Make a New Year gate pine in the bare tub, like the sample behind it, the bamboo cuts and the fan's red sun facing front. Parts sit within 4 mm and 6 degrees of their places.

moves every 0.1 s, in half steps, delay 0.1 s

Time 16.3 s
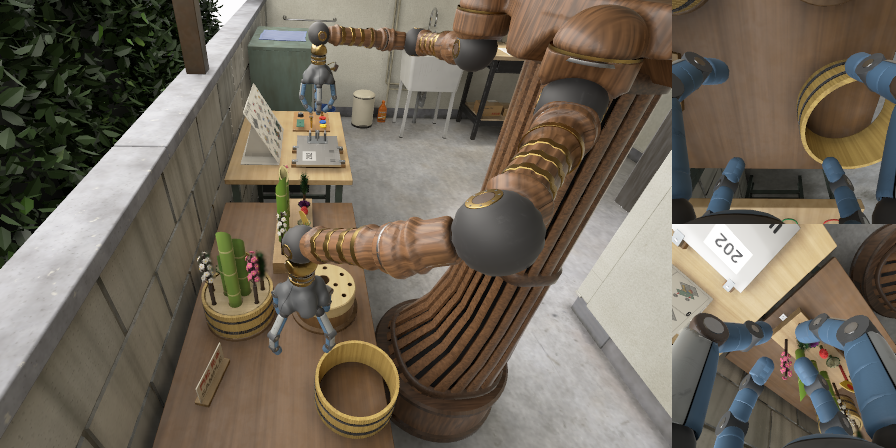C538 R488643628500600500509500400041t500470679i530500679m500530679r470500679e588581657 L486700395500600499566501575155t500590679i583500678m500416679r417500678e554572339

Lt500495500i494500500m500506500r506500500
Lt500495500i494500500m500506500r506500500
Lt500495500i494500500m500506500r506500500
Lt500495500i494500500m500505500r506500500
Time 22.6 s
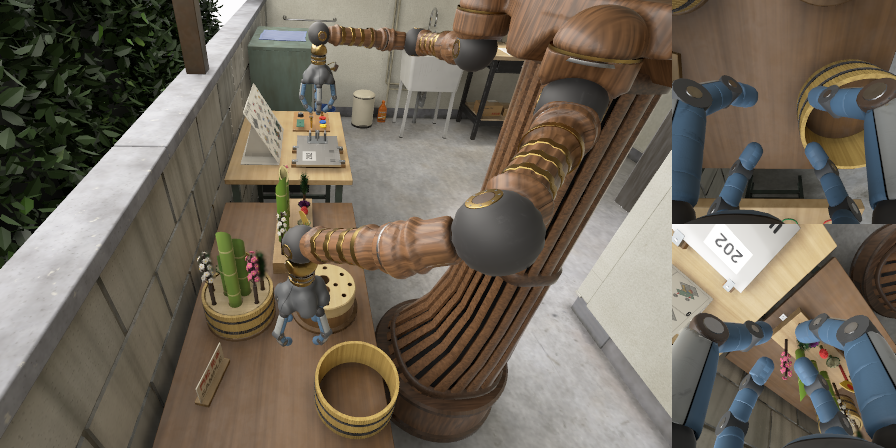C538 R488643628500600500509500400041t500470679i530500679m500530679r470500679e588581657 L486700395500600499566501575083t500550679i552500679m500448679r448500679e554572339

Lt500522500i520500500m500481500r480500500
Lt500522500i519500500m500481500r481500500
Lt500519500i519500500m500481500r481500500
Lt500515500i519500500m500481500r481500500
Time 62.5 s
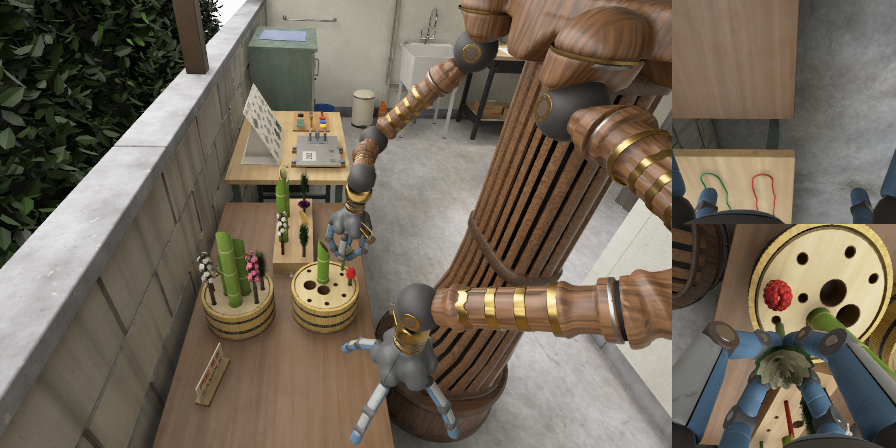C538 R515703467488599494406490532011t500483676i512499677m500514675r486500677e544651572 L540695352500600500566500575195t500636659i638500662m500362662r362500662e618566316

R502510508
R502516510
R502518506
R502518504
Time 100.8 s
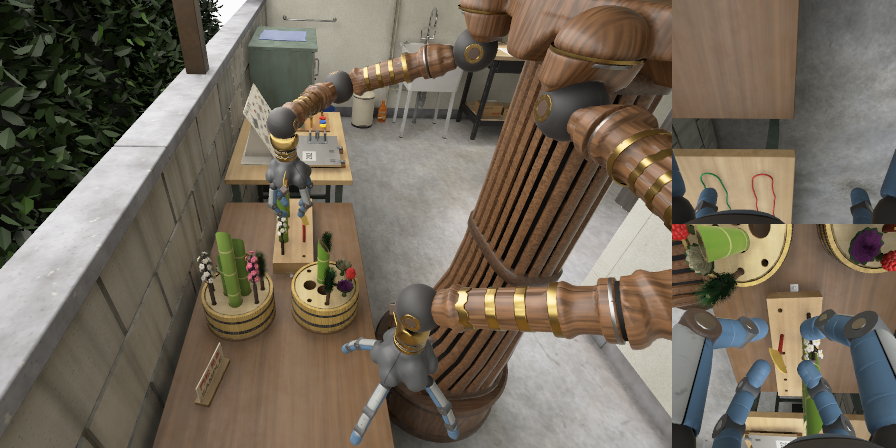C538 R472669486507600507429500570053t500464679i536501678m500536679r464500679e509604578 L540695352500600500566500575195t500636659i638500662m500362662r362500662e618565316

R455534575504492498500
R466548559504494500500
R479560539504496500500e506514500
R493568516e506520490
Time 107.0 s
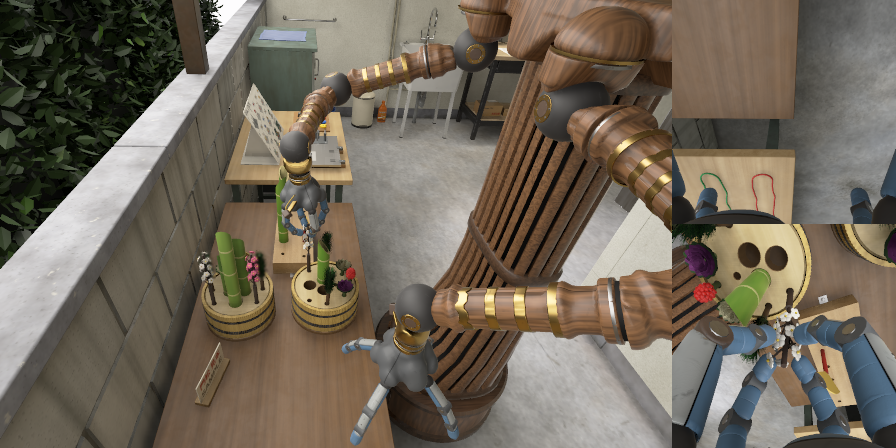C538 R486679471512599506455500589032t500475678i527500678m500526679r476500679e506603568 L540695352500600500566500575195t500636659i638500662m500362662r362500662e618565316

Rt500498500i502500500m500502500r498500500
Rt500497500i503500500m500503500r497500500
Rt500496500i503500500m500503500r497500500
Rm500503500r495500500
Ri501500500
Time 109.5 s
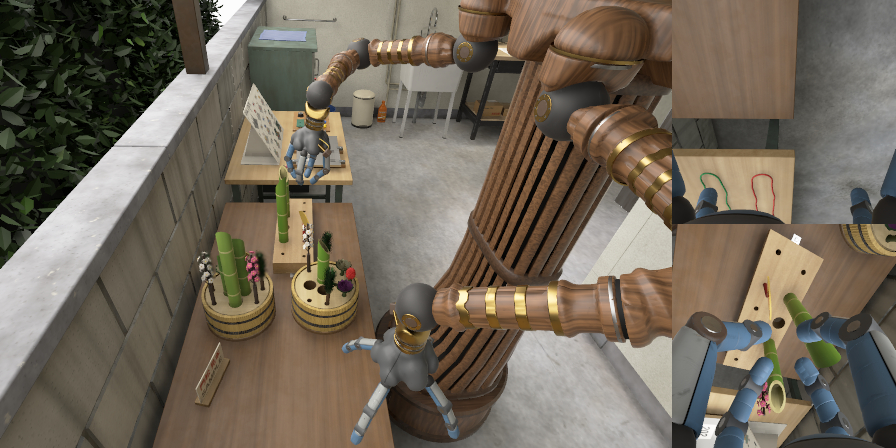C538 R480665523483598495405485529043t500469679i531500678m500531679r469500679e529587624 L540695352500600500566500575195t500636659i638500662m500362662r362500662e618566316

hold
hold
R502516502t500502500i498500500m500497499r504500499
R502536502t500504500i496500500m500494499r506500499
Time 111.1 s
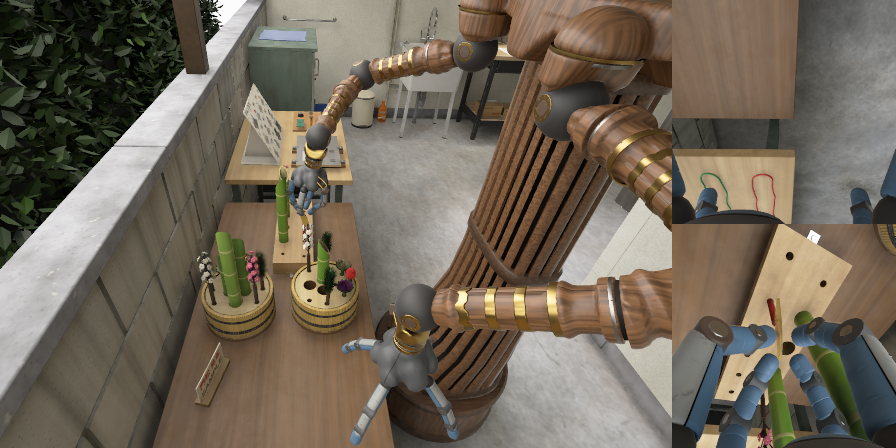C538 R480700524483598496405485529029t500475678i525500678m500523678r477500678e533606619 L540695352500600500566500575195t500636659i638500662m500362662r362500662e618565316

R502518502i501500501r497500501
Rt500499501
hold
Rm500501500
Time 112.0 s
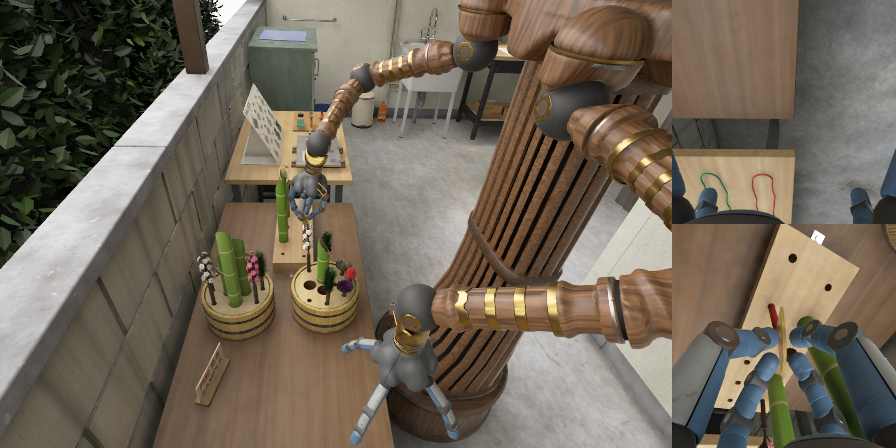C538 R480704524483598496405485529021t500480679i521500679m500521679r479500679e534608618 L540695352500600500566500575195t500636659i638500662m500362662r362500662e618565316

Rt500505500i495500500m500494500r506500500
Rt500505500i494500500m500494500r506500500
Rt500505500i494500500m500494500r506500500
Rt500505499i494500499m500493499r506500499
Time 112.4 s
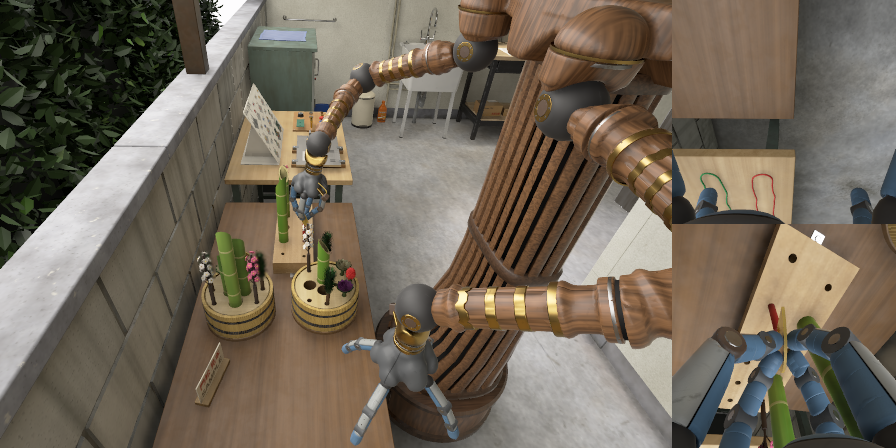C538 R480704524483598496405485529010t500485679i516500679m500515680r485500680e534608618 L540695352500600500566500575195t500636659i638500662m500362662r362500662e618565316

Rt500502499i497500498m500496498r503500498
Rt500504497i493499496m499492495r507500495
Rt500507495i489499493m499488492r511501492
R502496502t500508495i488499493m499487492r513501493
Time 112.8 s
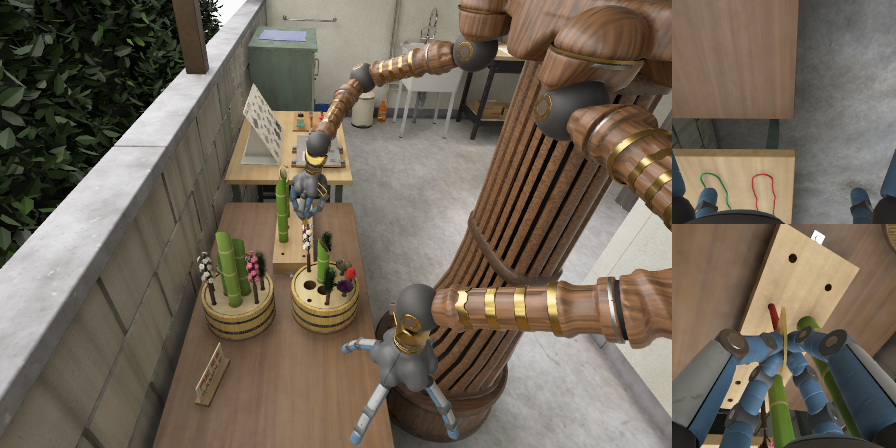C538 R480704524483598496405485529006t500487679i514500679m500512679r487499679e534608618 L540695352500600500566500575195t500636659i638500662m500362662r362500662e618565316

R502480502m499488493r512501494
R502460502
R502434502
R502414502r511502494e486456510
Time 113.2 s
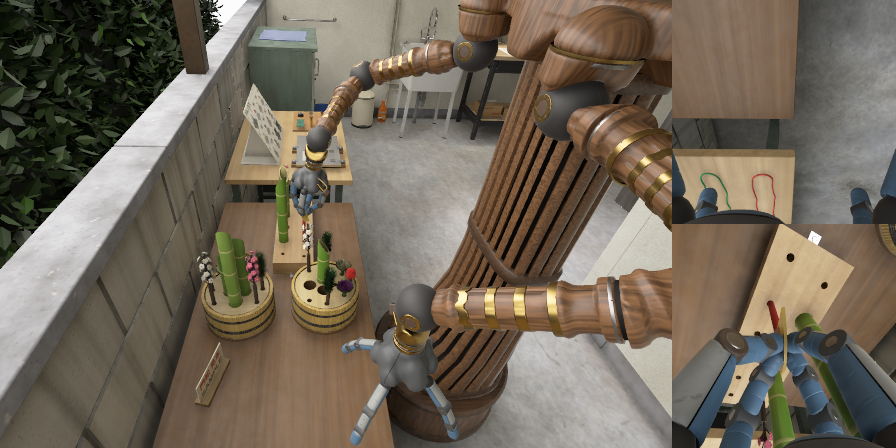C538 R480698524483598496405485529004t500488678i513500678m501512679r488499679e534606619 L540695352500600500566500575195t500636659i638500662m500362662r362500662e618565316

R504402500500502498500e480446507
R504398498502504498500e480448503
R508400494502506498500e480452499
R514402488500508496500e478456493
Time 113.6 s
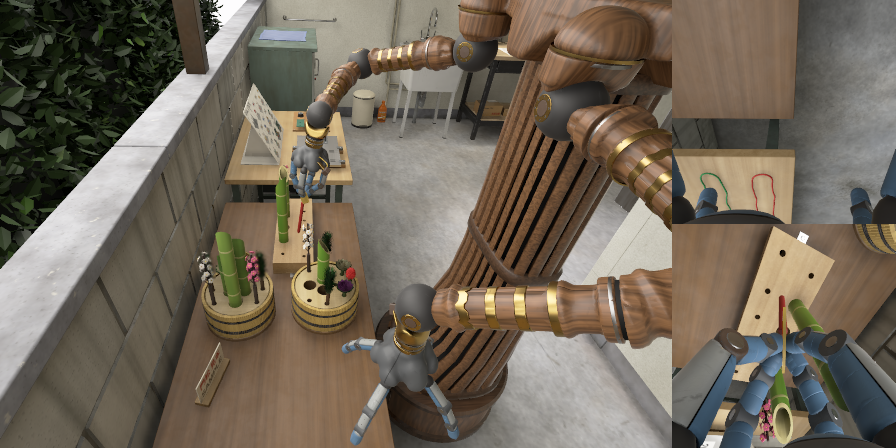C538 R481677523483599497406485531004t500488678i513500678m501512679r488499679e531595622 L540695352500600500566500575195t500636659i638500662m500362662r362500662e618565316

R523404481500510496500e474458487
R531408471502510496500e467456477
R543420457502510496500
R552432448502510496500
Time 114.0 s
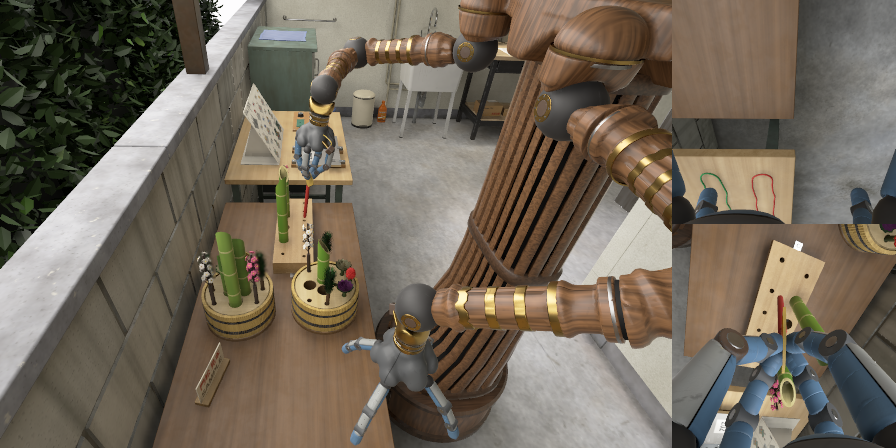C538 R485658519485599498408487536004t500488678i513500678m501512679r488499679e526585620 L540695352500600500566500575195t500636659i638500662m500362662r362500662e618566316

R562450440502510496500
R568466434500510496500i490498494m498489493e456492438
R572482430500512496500e454498428
R572492430500512496500e457508420
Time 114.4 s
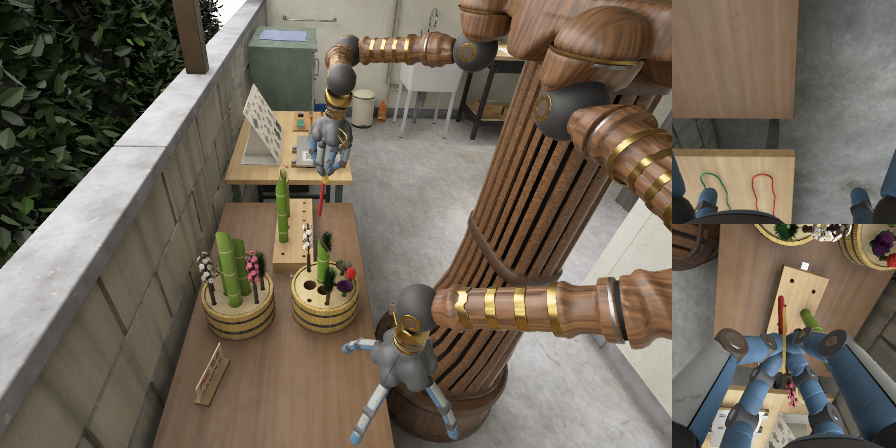C538 R500646504487599501411488545004t500488678i513500678m500512679r488499679e517582609 L540695352500600500566500575195t500636659i638500662m500362662r362500662e618565316

R573498428500510496500e459514413
R571500428500510496500e463518409
R565500422500512494500e463514403
R551500418500512494500
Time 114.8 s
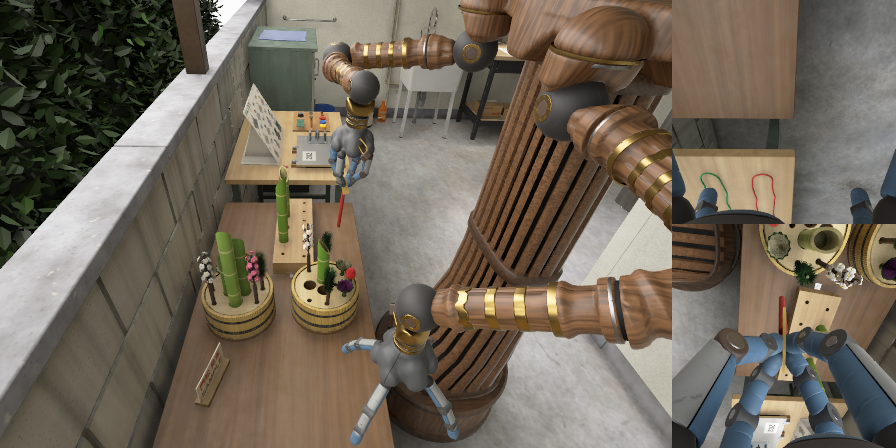C538 R515646487490600503415490552004t500488678i513500678m500512678r488499679e508584591 L540695352500600500566500575195t500636659i638500662m500362662r362500662e618565316

R525498413500510496500
R499500412500508498500
R473508419500508498500e487504419
R456518430498508498500e492502438
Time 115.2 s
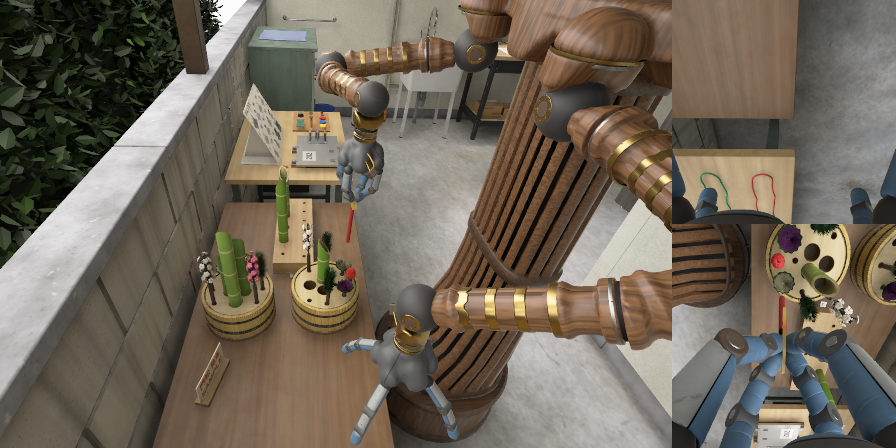C538 R519646467494600505419492558004t500488678i513500678m500512678r488499679e501586568 L540695352500600500566500575195t500636659i638500662m500362662r362500662e618565316

R458540447498508498500e498514456
R469566463498508498500i490497495r511503493e505534468
R483584481498508498500e511546484
R492592494498506500500e514552496
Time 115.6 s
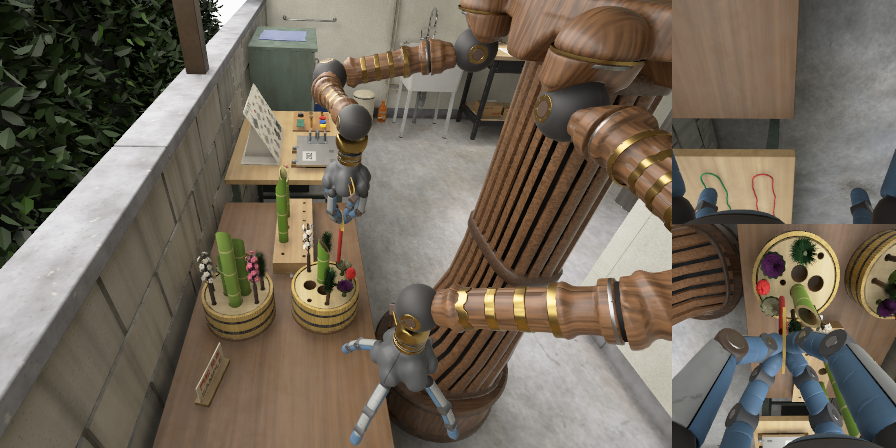C538 R511658456497600505423494564004t500488678i513500678m500512678r488499678e501589556 L540695352500600500566500575195t500636659i638500662m500362662r362500662e618565316

R498580502498504502500e512542500
R500558504
R500528504498502500500
R502508504
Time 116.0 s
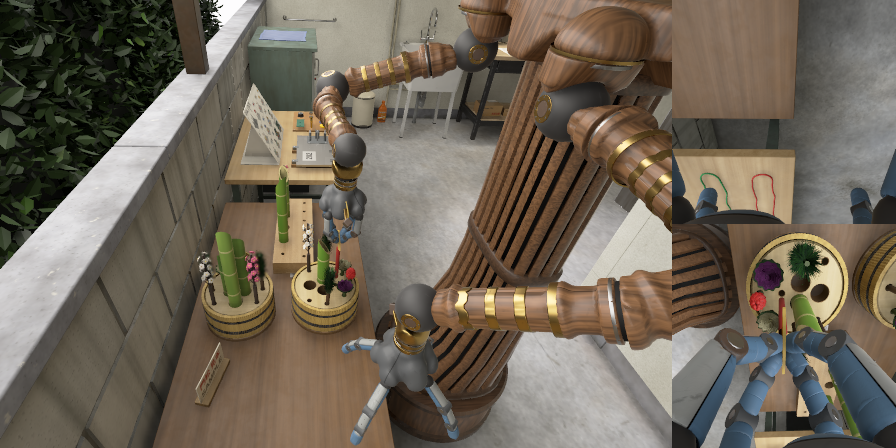C538 R510673455497600505425494566004t500488678i513500678m500512678r488499678e503598555 L540695352500600500566500575195t500636659i638500662m500362662r362500662e618565316

hold
hold
R500506500m497489494r511503494
R498514498
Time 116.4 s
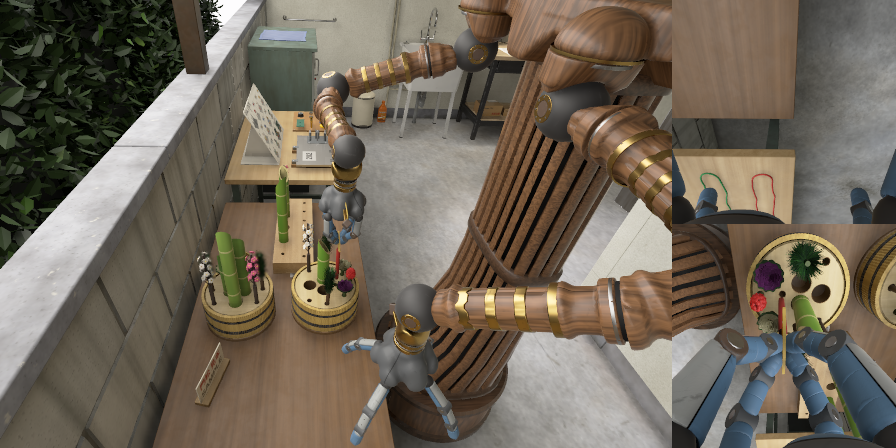C538 R510674455498600505426495567004t500488678i513500678m500512678r488499678e504599556 L540695352500600500566500575195t500636659i638500662m500362662r362500662e618565316

R500518498
R500518500
R502520502
R502522504
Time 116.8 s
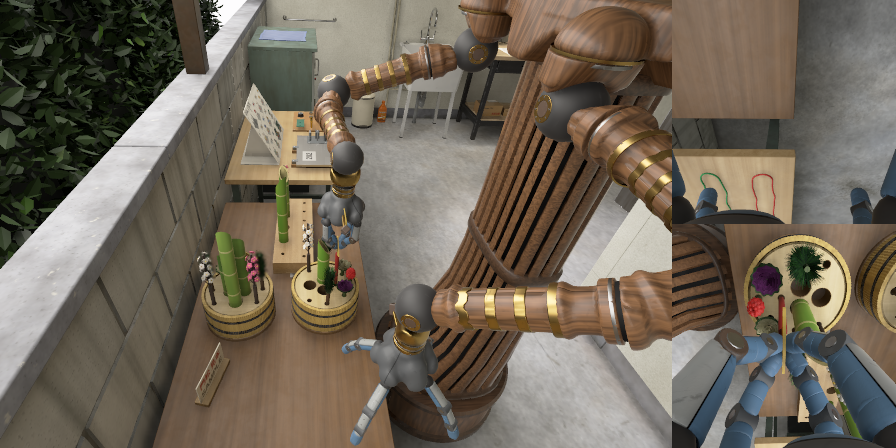C538 R509678454498600505425495566004t500488678i512500678m500512679r488499678e504601555 L540695352500600500566500575195t500636659i638500662m500362662r362500662e618565316

R504530504498500502500e504510502
R504536506496500502500
R504534508
R504532508496500502500
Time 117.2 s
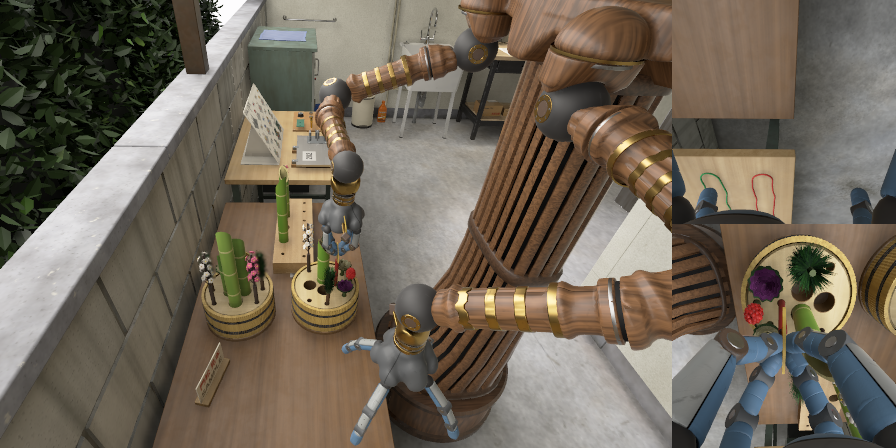C538 R509686455497600503426495567004t500488678i513500678m500512679r488499678e505604556 L540695352500600500566500575195t500636659i638500662m500362662r362500662e618565316

R504524506
R504516506i490496494m497489494
R502508504
hold
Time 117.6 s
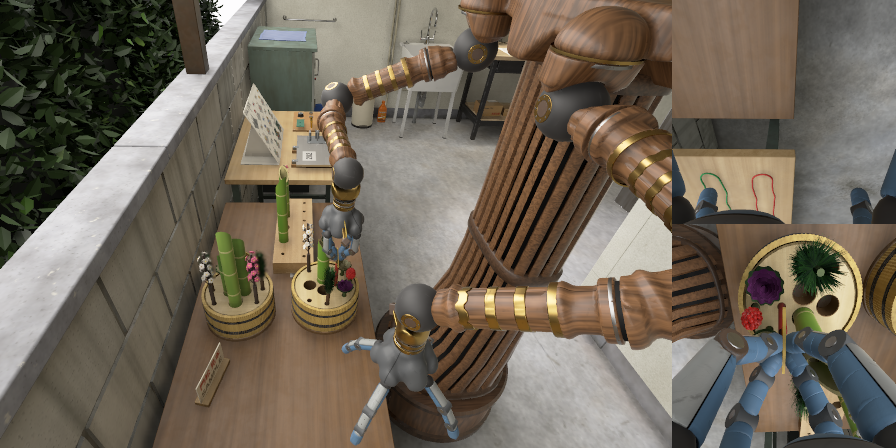C538 R510691456496600502426496567004t500488678i512500678m500512679r488499678e507608558 L540695352500600500566500575195t500636659i638500662m500362662r362500662e618565316

hold
R502498502t500505497i493497496m497492496r509502495
R502496502t500502499i497499499m499497499r503501499
Rt500499500i501500500m500501500r499500500
R502494502t500499500i501500500m500501500r499500500
R502482502t500498499i502500499m500502499r498500499
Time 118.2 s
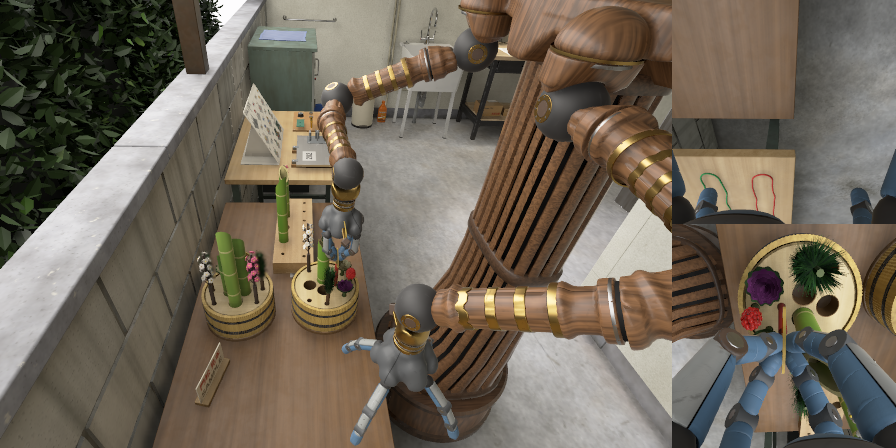C538 R510690456496600502426496567006t500487679i513500679m501513679r487499679e507608558 L540695352500600500566500575195t500636659i638500662m500362662r362500662e618565316

R502464504t500498499i502499499m499502499r497501499e492480502
R500448512t500494500i506499500m499507500r493501500e488470508
R495438522t500488500i512499500m499514500r487501500e489468520
R486444552t500484501i516500501m500517501r484501501e496474548
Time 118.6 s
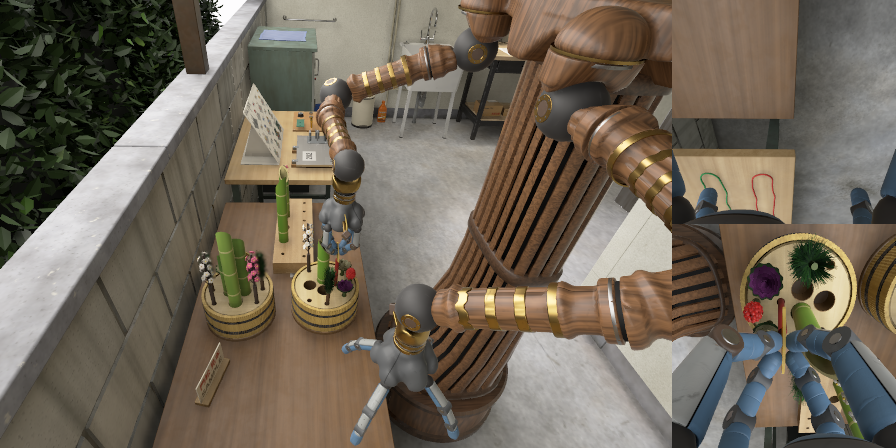C538 R509683456496600502426496567012t500484678i516500678m500515678r484499678e506604559 L540696352500600500566500575195t500636659i638500662m500362662r362500662e618565316

R475458581t500485501i516500501m500516501r484500501e503474578
R471472599500500498500r489500501e511478592
R468482605m500506500e519482597
R468490605500500498500e525484593
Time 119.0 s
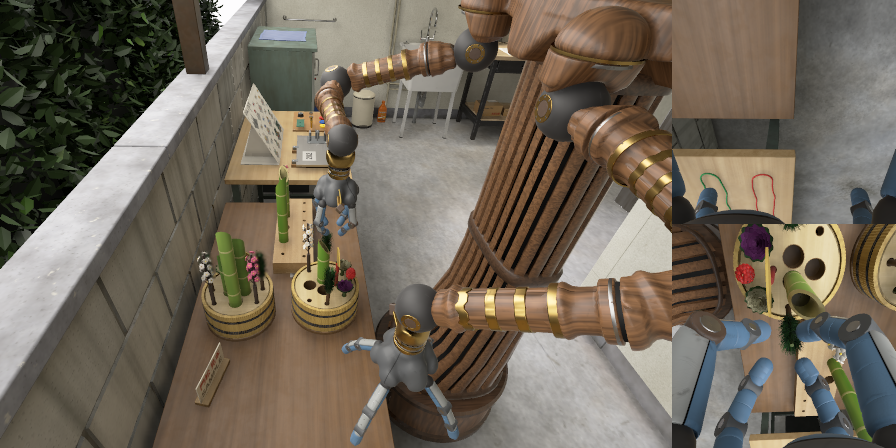C538 R505674469496600501426496567044t500468679i531500679m500531679r469500679e507599576 L540695352500600501566500575195t500636659i638500662m500362662r362500662e618565316

R468494603e531486593
R468498603e535488587
R468498603e537484583
R468498605500498498500e541482581
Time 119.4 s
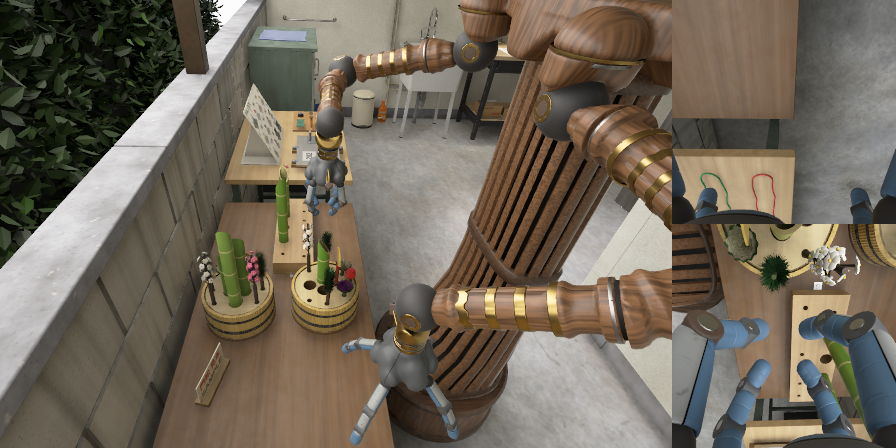C538 R498672492497600501425497566050t500465679i535500679m500535679r465500679e514596598 L540695352500600500566500575195t500636659i638500662m500362662r362500662e618565316

R468500605e543482576
R468500607e546484570
R468498605e548482568
R468498605e548482562
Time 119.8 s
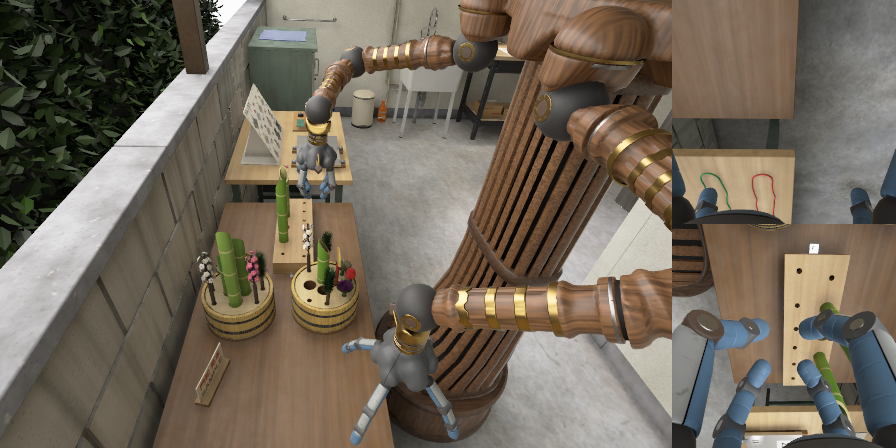C538 R489672518498600500425498566051t500465679i535500679m500535679r465500679e524592616 L540695352500600500566500575195t500636659i638500662m500362662r362500662e618565316

R468498605e548484556
R468500605500500498500e546486550
R470500605e544484546
R468498605e543482541
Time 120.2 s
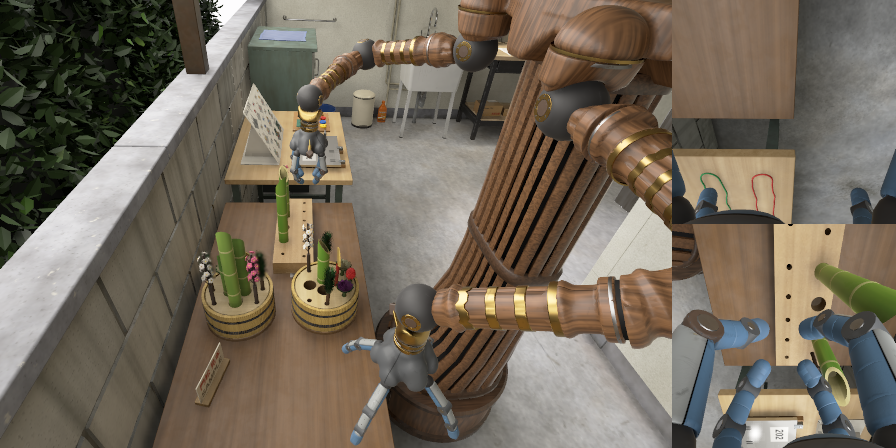C538 R483672538498600500425499566051t500465679i535500679m500535679r465500679e536588630 L540695352500600500566500575195t500636659i638500662m500362662r362500662e618565316

R468498603e539482535
R468500605
R466500605
R463498601500500500500e523486519
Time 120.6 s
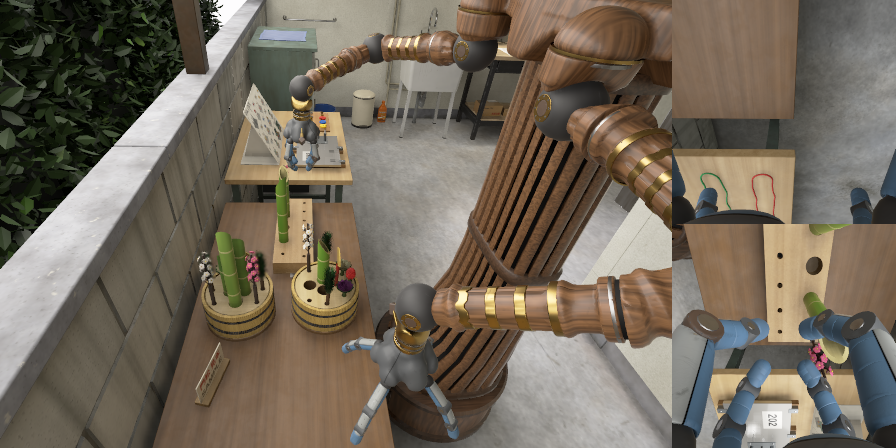C538 R476672561499600500424499566051t500465679i535500679m500535679r465500679e546585639 L540695352500600500566500575195t500636659i638500662m500362662r362500662e618566316

R457498593
R448498570
R445502542502500500500
R449520516
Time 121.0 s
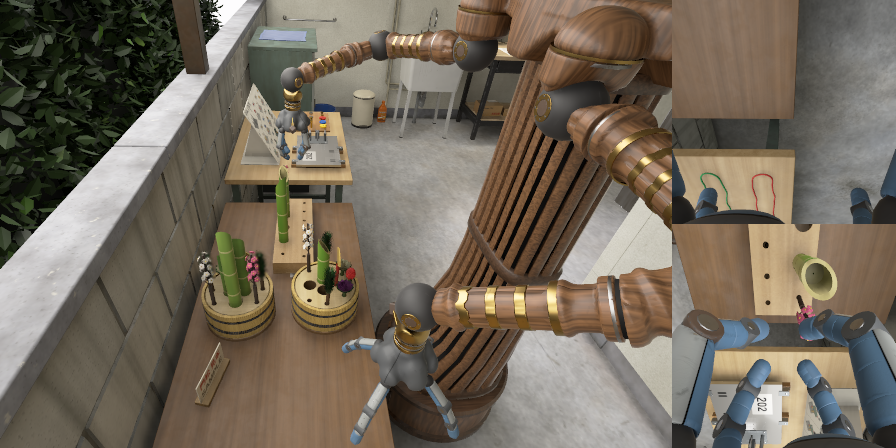C538 R464672584500600499424500566051t500465679i535500679m500535679r465500679e550583642 L540695352500600500566500575195t500636659i638500662m500362662r362500662e618566316

R460540501e465520471
R478562497e477530475
R494572498e487538480
R502566500500500502500e493536484
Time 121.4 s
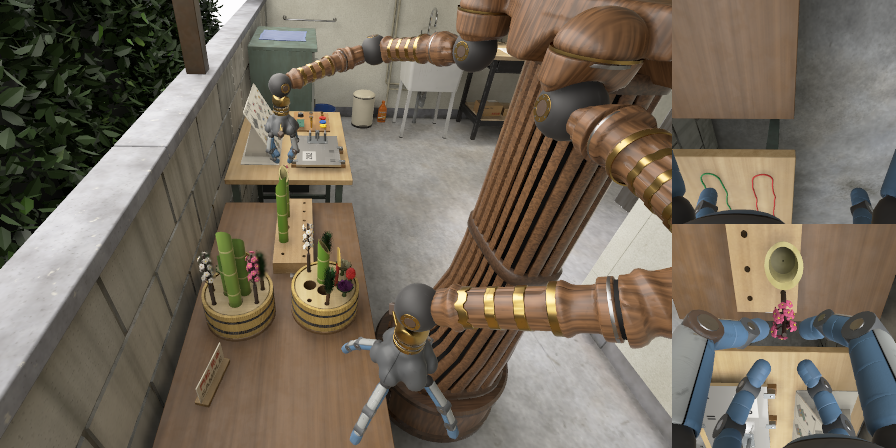C538 R455681586501600500424500565051t500465679i535500679m500535679r465500679e544587636 L539695352500600500566500575195t500636659i638500662m500362662r362500662e618565316

R502548500
R502526498
hold
hold
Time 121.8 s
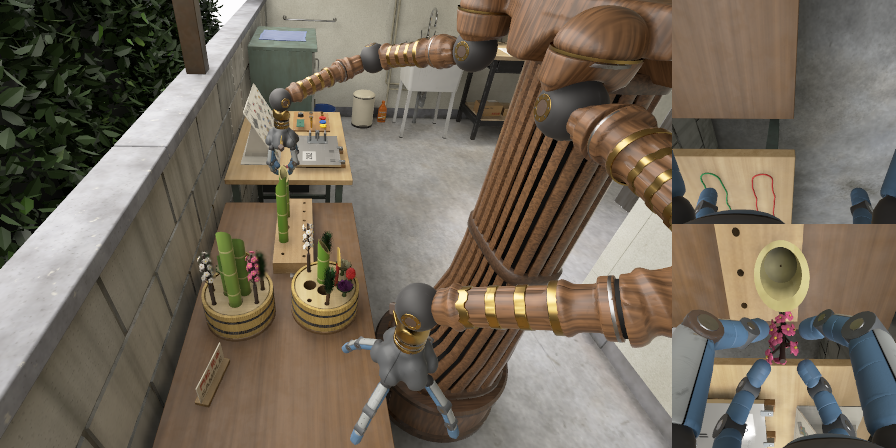C538 R455692585500600500424500565051t500465679i535500679m500535679r465500679e543593634 L540695352500600500566500575195t500636659i638500662m500362662r362500662e618565316

hold
R508498502t500503500i497500500m500498500r503500500
R510498502t500506500i495500500m500495500r505500500
R508498500r505500500
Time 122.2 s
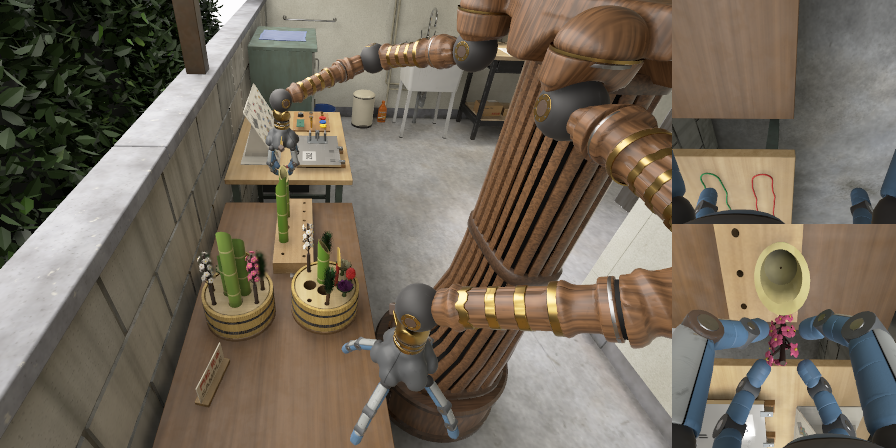C538 R455692585500600500424500565050t500466679i535500679m500535679r465500679e544593635 L540695352500600500566500575195t500636659i638500662m500362662r362500662e618565316

Rt500506500i495500500m500495500r505500500
Rt500506500i495500500m500495500r505500500
Rt500505500i495500500m500495500r505500500
Rt500506500i494500500m500495500r506500500
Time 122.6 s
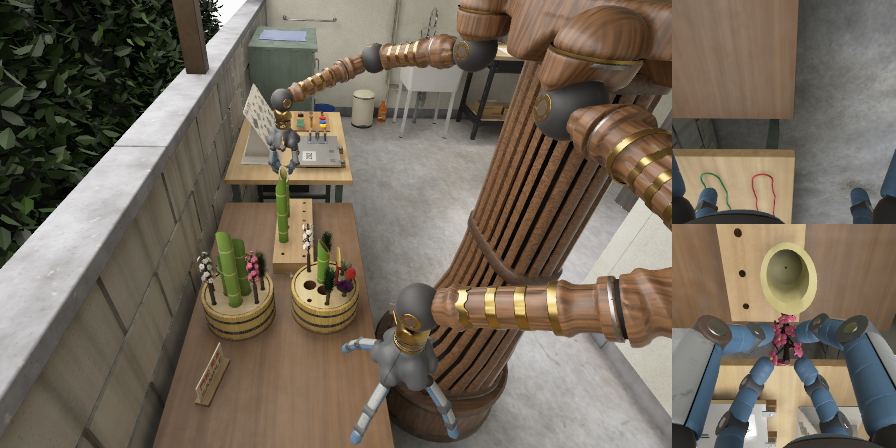C538 R456692585500600500424500565037t500473679i529500679m500530679r471500679e544593635 L540695352500600500566500575195t500636659i638500662m500362662r362500662e618565316

Rt500506500i494500500m500495500r506500500
Rt500501499i499500499m500500499r506500499
Rt500504497i495500497m500494497r505500497
Rt500505497i493500496m500492496r506500496
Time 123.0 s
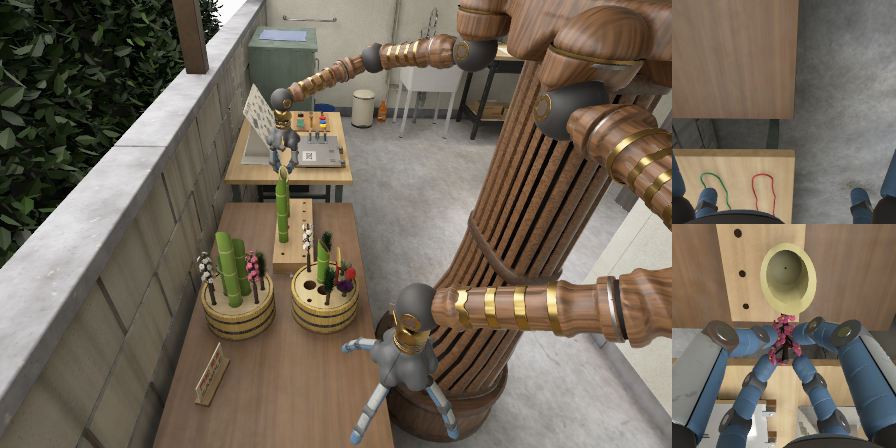C538 R456692585500600500424500565031t500477680i526500680m500528680r475500680e544593635 L540695352500600500566500575195t500636659i638500662m500362662r362500662e618565316

Rt500504498i493500497m500493497r504500497
Rm500494498
Ri494500498
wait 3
R502496502
R502480502
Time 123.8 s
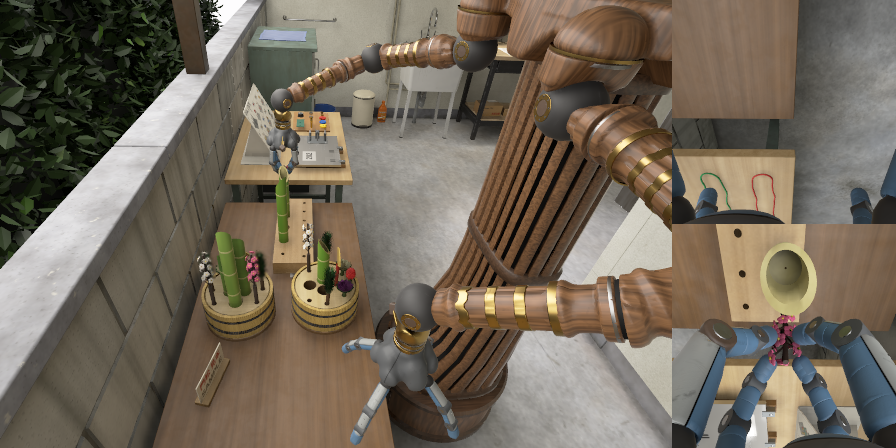C538 R456692585500600500424500565031t500477679i526500679m500527679r475500679e544593635 L540695352500600500566500575195t500636659i638500662m500362662r362500662e618565316

R502458500
R502430500e496464508
R502408502e494450510
R502396502e498444512
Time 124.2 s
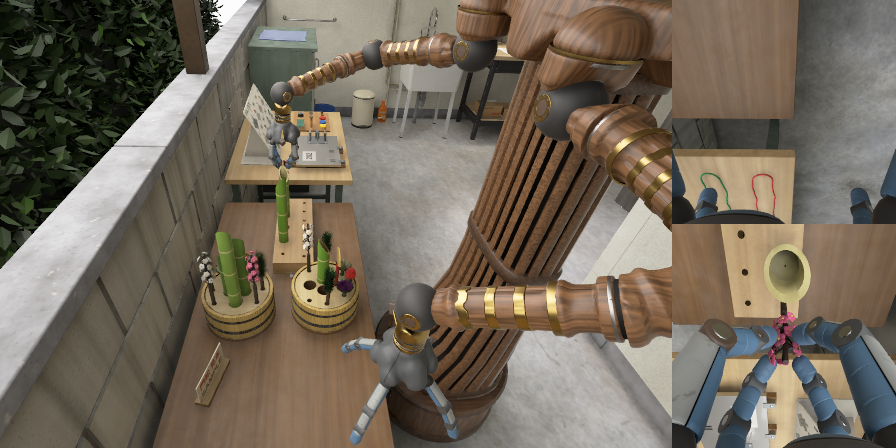C538 R456683585499600500424499565031t500477679i526500679m500527679r475500679e545588637 L540695352500600500566500575195t500636659i638500662m500362662r362500662e618565316

R502394500t500504498i494500497r505500498e498444510
R502394500500498498500i493500497m501493497e492444504
R502394500e492446502
R502392500e492446500
